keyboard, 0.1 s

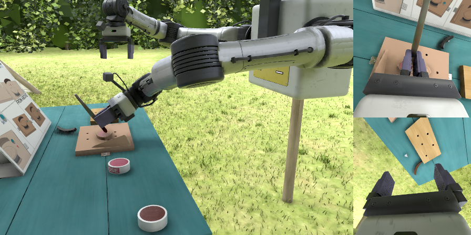R -226 92 1120, -3 99 -14, -99 -1 15, 94. L -234 260 841, -81 50 -30, -34 1 94, 9. Base. Camera 330, 0 29 96, 100 1 0

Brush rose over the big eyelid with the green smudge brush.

L> a2 w4 x9
